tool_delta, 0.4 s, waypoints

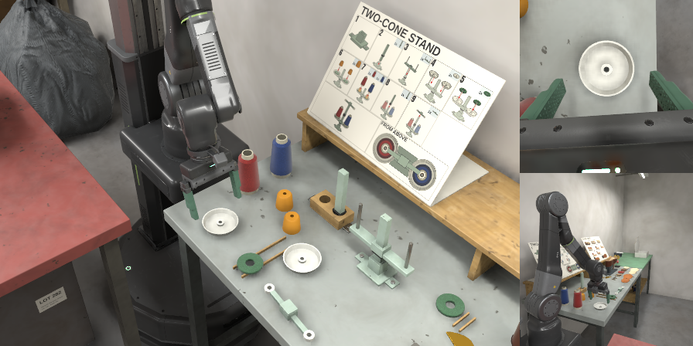R -106 1027 1055, 16 96 -22, -81 0 -59, 107. Base. Camera 1888, 0 66 75, 100 1 0

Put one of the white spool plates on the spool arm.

R501500546 B500500500
